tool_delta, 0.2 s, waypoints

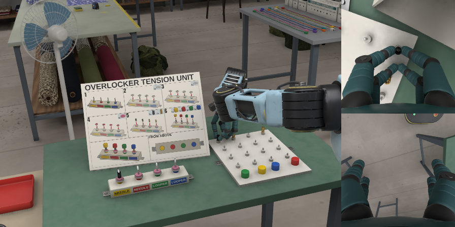R 830 491 1140, 0 100 0, -100 0 3, 112, tips 19 -66 131, 19 66 131, -19 66 131, -19 -66 131. L 151 737 1362, -22 97 -14, -55 0 84, 6, tips 19 11 131, 19 -11 131, -19 -7 130, -19 6 131. Base. Camera 770, -2 42 91, 100 5 0

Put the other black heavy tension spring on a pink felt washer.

R500500500500500500500 L503499488500500500494t500495498i500508497m500504498r500495498 B500500500
